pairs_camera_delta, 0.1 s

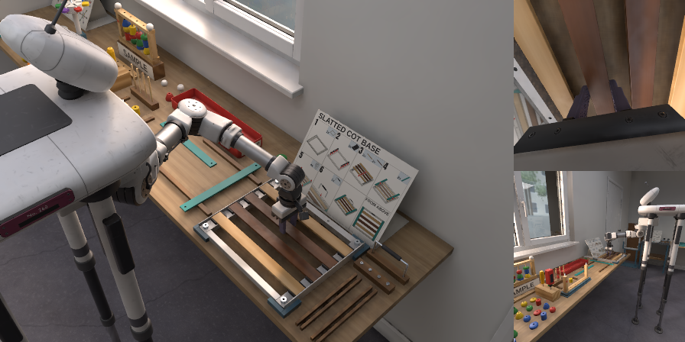R 102 182 1672, 0 73 68, -75 45 -48, 37. Base. Camera 1310, 0 -73 -68

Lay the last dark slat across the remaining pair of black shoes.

position x=+1 y=+0 z=+1 rotation rx=-0.3 ry=+0.2 rz=-0.1 grip=+17 | base forward=+0 left=+0 turn_left=+0.0
